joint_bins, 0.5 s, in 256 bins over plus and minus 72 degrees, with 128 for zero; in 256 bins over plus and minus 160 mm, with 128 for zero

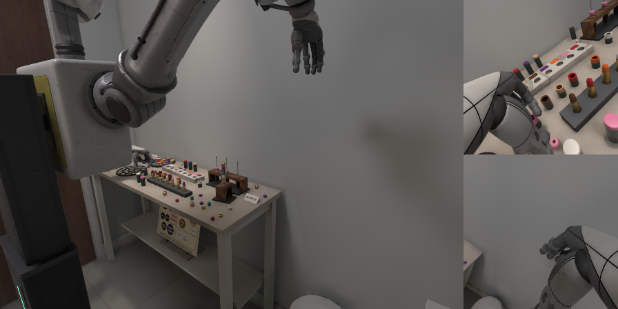R joints 25 125 -5 120 111 -59 34, 499 -453 1338, 0 0 -100, 100 0 0, 104, tips 9 -10 133, 25 112 135, 7 113 135, -11 113 131. L joints 11 90 -59 115 16 -7 69, 473 426 863, 2 -19 -98, -94 32 -8, 13, tips 16 -30 122, 18 -71 123, 7 -47 80, -11 -44 71. Torso joints 783. Base. Camera -230 -766 1298, 75 60 -27, 62 -78 -2

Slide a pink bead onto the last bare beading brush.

128 128 128 128 128 128 128 255 128 128 128 128 128 128 128 128 128 128 128 128 125 125 128 122 127 133 125 32 128 128 128 128 128 128 128 128 128 128 128 128 128 128 128 128
